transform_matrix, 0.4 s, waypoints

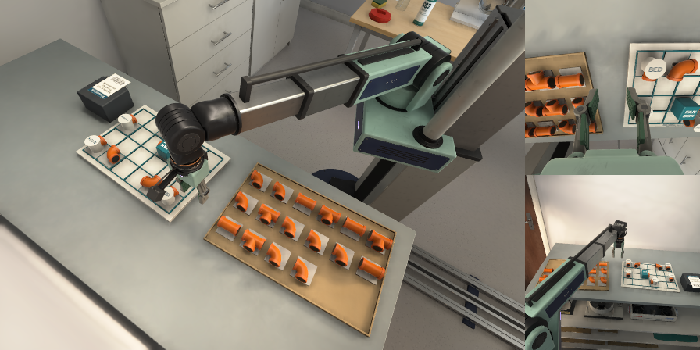R 556 542 117, 1 0 -100, 95 -30 1, 46. Base. Camera 361 837 711, 6 -56 -83, -96 -25 10
matrix: 0.299 0.954 0.008 0.556 0.954 -0.299 0.001 0.542 0.004 0.007 -1.000 0.117; gripper: 0.046
base: 0.000 0.000 0.000

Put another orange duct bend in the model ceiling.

matrix: 0.259 0.966 0.004 0.392 0.966 -0.259 -0.002 0.607 -0.001 0.005 -1.000 0.110
